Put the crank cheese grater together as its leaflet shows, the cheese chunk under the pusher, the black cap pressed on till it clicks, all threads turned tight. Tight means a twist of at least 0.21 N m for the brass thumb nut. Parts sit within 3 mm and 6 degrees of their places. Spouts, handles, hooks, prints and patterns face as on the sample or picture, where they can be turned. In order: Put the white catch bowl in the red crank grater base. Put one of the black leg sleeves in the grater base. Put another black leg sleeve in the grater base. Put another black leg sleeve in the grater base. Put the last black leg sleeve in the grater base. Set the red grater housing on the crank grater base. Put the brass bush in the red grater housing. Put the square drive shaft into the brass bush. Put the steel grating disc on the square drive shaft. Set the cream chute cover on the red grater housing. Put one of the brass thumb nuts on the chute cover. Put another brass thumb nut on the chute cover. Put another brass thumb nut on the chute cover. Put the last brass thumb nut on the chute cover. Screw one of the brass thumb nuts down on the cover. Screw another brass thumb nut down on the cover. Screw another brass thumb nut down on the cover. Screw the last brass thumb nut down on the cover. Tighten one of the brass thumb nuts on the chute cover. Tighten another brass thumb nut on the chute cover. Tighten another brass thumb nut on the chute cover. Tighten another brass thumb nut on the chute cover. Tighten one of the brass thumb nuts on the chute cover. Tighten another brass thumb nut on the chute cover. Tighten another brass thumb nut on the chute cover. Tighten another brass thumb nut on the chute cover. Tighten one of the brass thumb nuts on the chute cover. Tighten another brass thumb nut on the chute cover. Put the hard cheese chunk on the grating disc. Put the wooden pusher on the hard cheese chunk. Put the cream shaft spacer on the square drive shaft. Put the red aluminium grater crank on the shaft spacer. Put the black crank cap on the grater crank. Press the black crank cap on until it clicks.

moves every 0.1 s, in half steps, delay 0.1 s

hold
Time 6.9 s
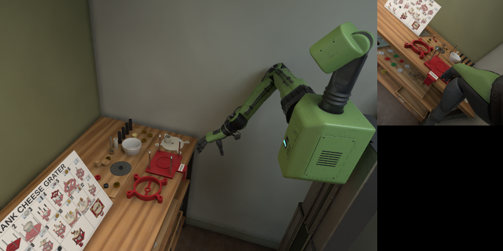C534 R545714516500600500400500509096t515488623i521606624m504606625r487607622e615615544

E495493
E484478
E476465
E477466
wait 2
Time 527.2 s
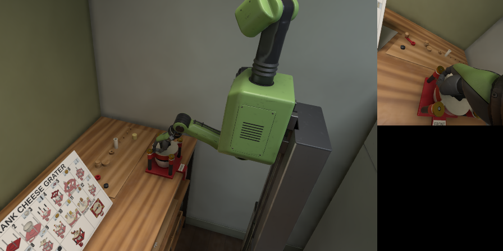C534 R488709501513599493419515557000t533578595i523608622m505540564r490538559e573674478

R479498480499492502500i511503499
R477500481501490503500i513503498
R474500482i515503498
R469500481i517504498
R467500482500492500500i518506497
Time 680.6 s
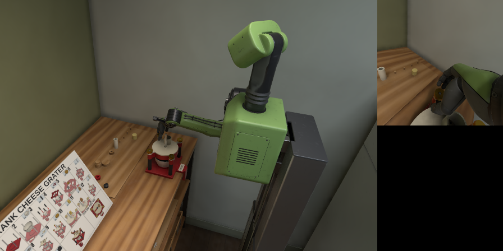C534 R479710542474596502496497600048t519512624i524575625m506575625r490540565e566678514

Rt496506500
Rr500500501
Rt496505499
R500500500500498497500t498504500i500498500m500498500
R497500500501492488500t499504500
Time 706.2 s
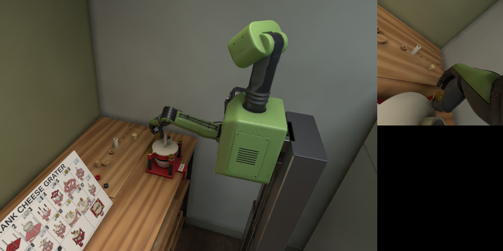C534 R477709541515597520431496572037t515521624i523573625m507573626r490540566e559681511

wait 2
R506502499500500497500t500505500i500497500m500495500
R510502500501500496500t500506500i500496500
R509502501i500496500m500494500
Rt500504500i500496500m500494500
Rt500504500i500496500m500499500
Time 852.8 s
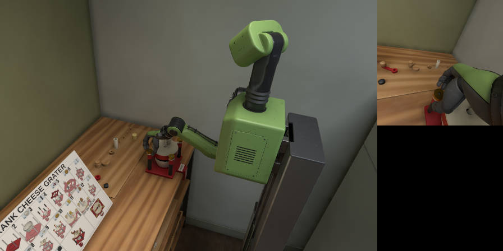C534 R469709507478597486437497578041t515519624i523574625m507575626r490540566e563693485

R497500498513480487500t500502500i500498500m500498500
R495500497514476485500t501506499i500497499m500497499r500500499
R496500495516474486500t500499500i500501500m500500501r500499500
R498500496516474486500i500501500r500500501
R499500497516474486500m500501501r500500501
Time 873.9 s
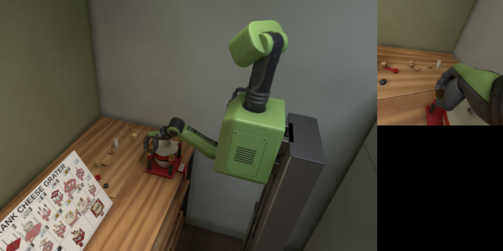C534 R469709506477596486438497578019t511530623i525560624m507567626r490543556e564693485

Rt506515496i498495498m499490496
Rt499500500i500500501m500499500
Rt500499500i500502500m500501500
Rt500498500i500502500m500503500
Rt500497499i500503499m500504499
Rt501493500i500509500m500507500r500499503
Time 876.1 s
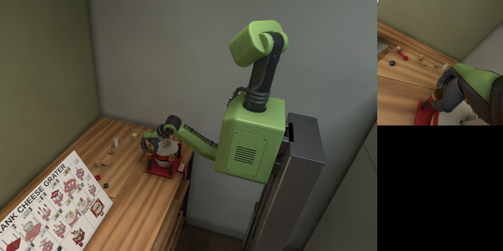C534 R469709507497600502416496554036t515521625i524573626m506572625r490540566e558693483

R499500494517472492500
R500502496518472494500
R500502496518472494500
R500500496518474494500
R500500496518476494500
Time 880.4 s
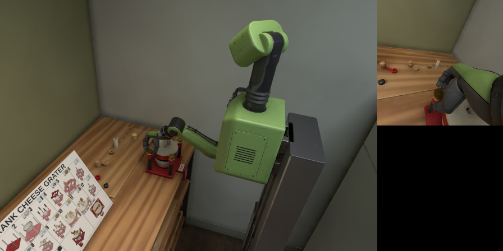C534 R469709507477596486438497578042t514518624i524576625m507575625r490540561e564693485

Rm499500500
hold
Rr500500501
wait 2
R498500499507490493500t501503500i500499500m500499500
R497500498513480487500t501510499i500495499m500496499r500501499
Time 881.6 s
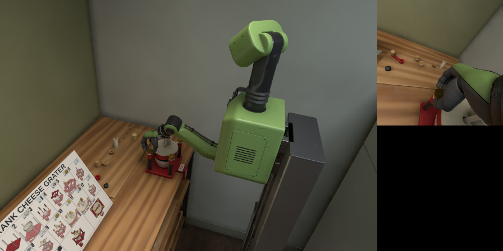C534 R469709507493600497420497561031t516525624i524571625m506571625r490540565e558693484

R498500496516472489500t499497500i500501500
R498500496515472491500t500499500
R499502494517472492500
R500500496517472492500
R500500496518472494500
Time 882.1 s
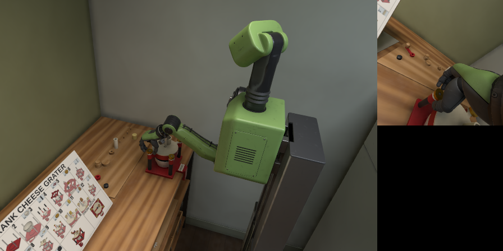C534 R469710506502599512407497537037t515520624i524573626m506573625r490541566e557694482

R500500496518472494500
R500502496517474496500
R499500497511484497500
R500500500
hold
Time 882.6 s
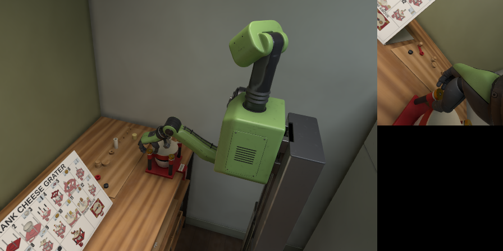C534 R469710506502597526402497517037t515521624i524573626m506573625r490541566e557694480

hold
hold
Rt500505500i500495500m500496500
Ri500494500m500495500
Rt500505500i500494500m500495500
Rt500505500i500494500m500495500
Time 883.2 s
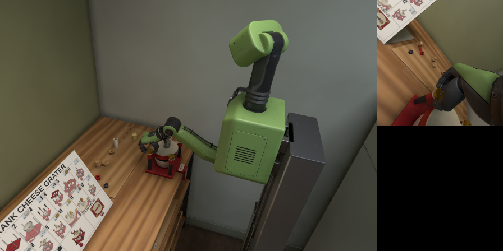C534 R469710506502597526402497518027t515525624i524567626m506568625r490541566e557694480

Rt500504500i500494500m500495500
R500500500499502502500t500499500i500499500m500494500
R500500500492512502500t501511497i499494498m500495498r500500499
R501500503486522503500t502524492i498489496m500491495r500500497
R501500503482526506500t504532488i498484494m500486493
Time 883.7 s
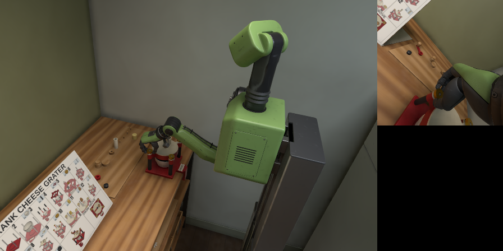C534 R469710506502598520403497526022t514527624i524564625m506565625r490541565e557694481

R501498503481528507500r500500497
R500498504481528507500r500500497
R500498504483528508500m499485494
R501498503483528508500t507531488r500500497
R501498506483528508500
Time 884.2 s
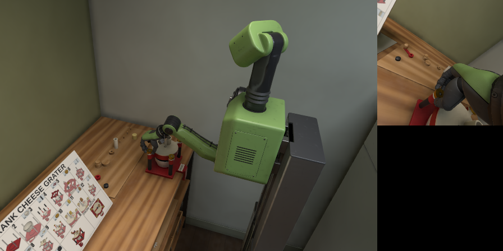C534 R469710506498600504414496550019t515529624i525561625m507565625r490541560e557693483

R503498507484528511500r500501497
R504498505485528512500
R504498505484528514500
R504498505484528514500t508529488i497489496m498484493r500501498
R506498506483526516500
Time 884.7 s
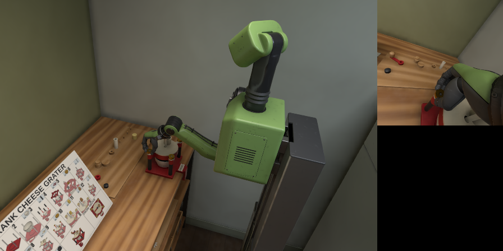C534 R469709506486599491429497570019t512529624i524560624m508566625r490542557e560693484

R506500506486524515500
R506500506491516511500
Rt511529488m498482492r500501500
hold
hold
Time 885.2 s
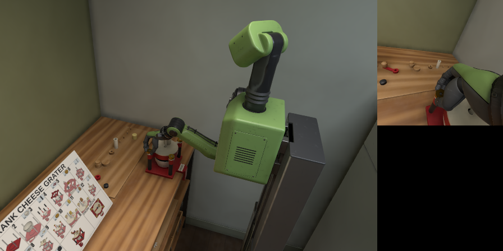C534 R469709506477596486438497578019t512530623i524560625m507567625r490543556e564693485

Rt506515496i499495499m499490497
Rt499500500i501500500m501500500r500499500
Rt500499500i500501500m500501500
Rt500498500i499503500m500502500
Rt500497500i499503500m500503500
Rt500493500i500509500m500507500r500499502
Rt502491500i500512500r500499505
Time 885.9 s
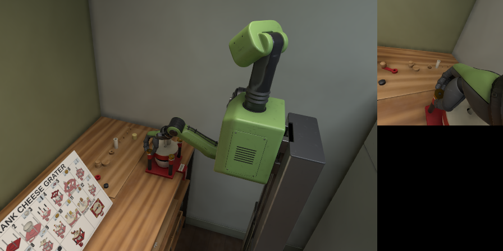C534 R469709507477596486438497579026t512526624i524565625m507570626r490542556e564693485

Rt502494500m499503499r500499505
Ri499504500r500499506
Rt501500501r500499505
Rr500499504
Ri500499500
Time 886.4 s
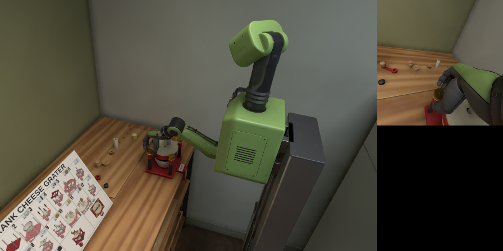C534 R469709507477596486438497578042t514518624i524575625m507575625r490540564e564693485

Rt501500500r500500501
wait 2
R500484500500502500500
R499468502
R501456506505498496500
R503452511511494493500
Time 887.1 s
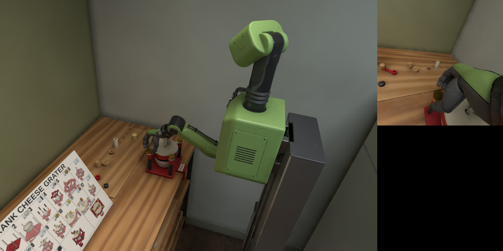C534 R469706507477596486439497579041t515519625i524575625m507575625r490540566e562693486

R503456518516488489500
R504466524518484485500
R504472524518484485500
R505474519516486486500
R505480515512490488500
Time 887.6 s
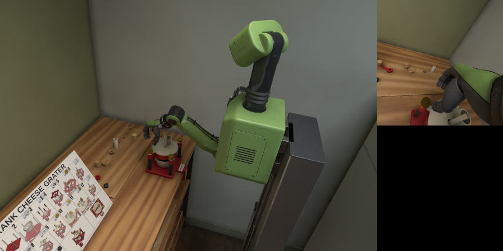C534 R471695513489599500429492570041t515519625i524575625m507575625r490540566e554690493

R503486511509492494500
R501492506
hold
R500500500500500500500
R500500500
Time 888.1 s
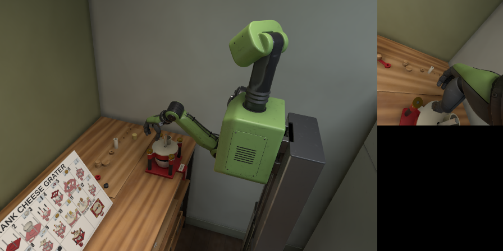C534 R471693515493600505426492566041t515519625i524575625m507575625r490540566e553689494

B500500501
B500500511
B500500528
B500500544
R497500498 B500500547
B500500537
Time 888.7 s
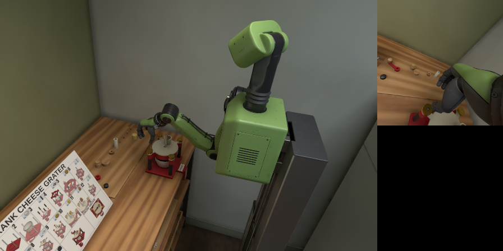C534 R461693504493600504419492558041t515519625i524575625m507575625r490540566e545689493

B500500518
R504500501
hold
R502500501
hold
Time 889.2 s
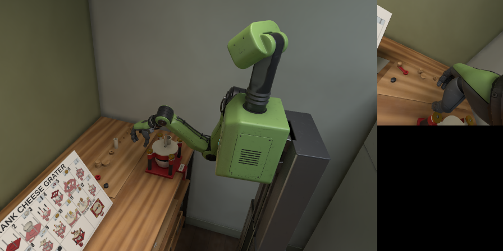C534 R459693501493600504417492556041t515519625i524575625m507575625r490540566e543689492

hold
hold
hold
R506504502504496498500
R511508506507492495500
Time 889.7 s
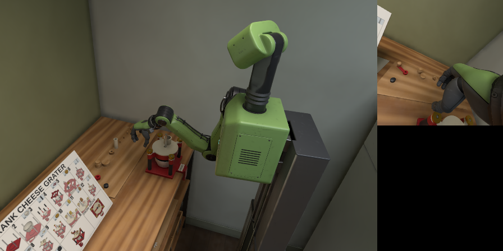C534 R460693501493600505417492555041t515519625i524575625m507575625r490540566e543689492

R516514508512488492500
R522518511515484489500
R528520513519480487500
R531520513519478487500
R528522513519480487500
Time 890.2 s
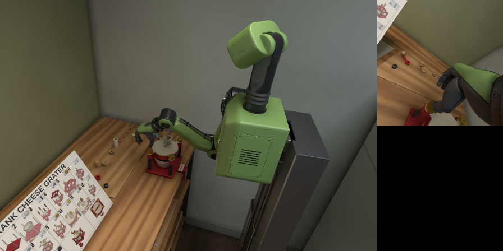C534 R465697505501599517409493542041t515519625i524575625m507575625r490540566e548689494

R524522509515482489500
R513528506509488492500
R504530501503492497500
R500520500
R500508500
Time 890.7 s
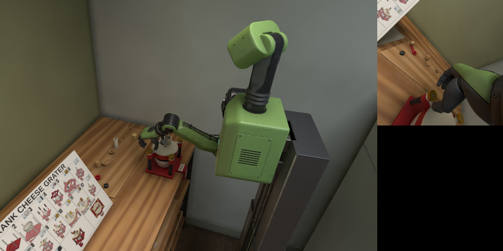C534 R469704507505597526405497530041t515519625i524575625m507575625r490540566e556689495

hold
hold
hold
R500514497500496500500t500504499i500499500m500499500
R498526496500494500500t501509499i500496500m500497500r500500499
R500528497500494500500t500503500i500499500m500499500r500500501
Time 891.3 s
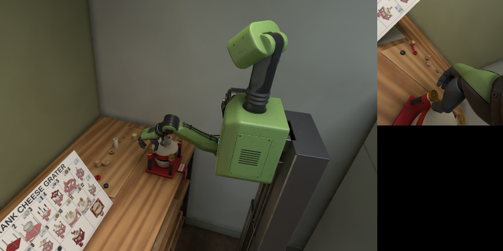C534 R469706506504597526404497528039t515521624i524574625m507574625r490540566e558689494

R500522500t500507499i500496499m500496499r500500499
R500512500t499496500i500501500m500500501r500500501
hold
hold
hold
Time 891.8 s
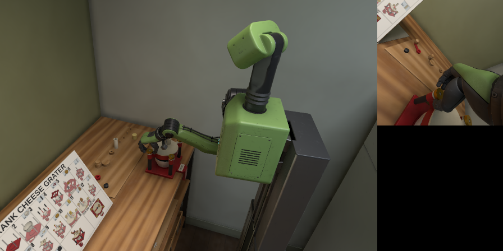C534 R469710506504597526404497526036t515522624i524573625m507573626r490540566e559689494

Rt500503500i500496500m500495499
R498500499t500504500i500495500m500494499
Ri500495500m500494500
Rt500503500i500495500m500495500
Rt500503500i500495500m500495500
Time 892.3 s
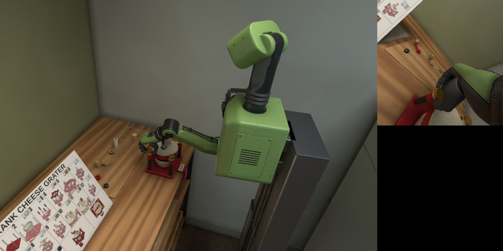C534 R469710506504597526404497526027t515525624i524567625m507566626r490540566e559690494

R500500500499502502500t500499501i500495500m500499500
R500500500493512502500t500498500i500495500
R500500503486522504500t500501500i500499500m500498500
R500500503485528506500t501513497i499494498m499492497r500500498
R502498504484528507500t503524493i498489496m499487495r500500497
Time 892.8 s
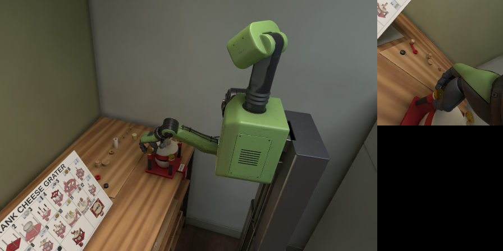C534 R469710506504598517408497540023t515526624i524563625m506565626r490540566e558689494

R502498504485528509500t502523493r500500497
R502498504484528510500i498490496m500488495r500500497
R502498504484530510500t503524492i498489496m499486494r500500497
R503498505485530511500t505527490i498488495m499484493r500500497
R503498505485528511500t507528490r500500497
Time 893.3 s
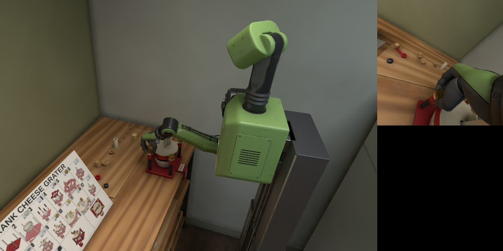C534 R469710506497600502422497563019t512528624i524560624m506565625r490540561e559689496

R505498504486528514500i498489496r500501497
R506498505484528516500r500501497
R506498505486526517500
R508498506486524517500t509528489m499483492r500501498
R509498505486524517500
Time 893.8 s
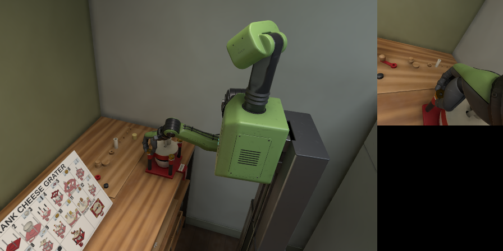C534 R468710506484598492437496578019t510528624i524559624m507565625r490541557e562688497

R506500505490516512500t512528489m498482492r500501499
hold
R505498504
hold
Rt510521493i498493497m500485494r500501500
